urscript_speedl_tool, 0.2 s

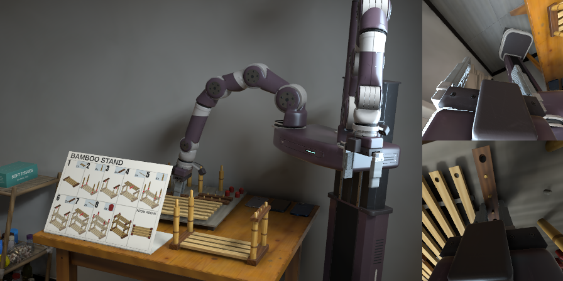R -109 653 2115, -17 98 5, 31 0 95, 27. L 432 363 1395, 0 100 -1, -45 1 89, 94. Base. Camera 695, 1 19 98, 100 -5 0

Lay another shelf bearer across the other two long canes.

speedl(in_tool([0.022, 0.000, -0.126, -0.01, -0.01, -0.05]), a=5) # right
rq_move(255) # right
speedl(in_tool([0.002, 0.003, 0.000, 0.00, 0.00, 0.00]), a=5) # left
rq_move(0) # left
set_base([0.000, 0.000, 0.00])
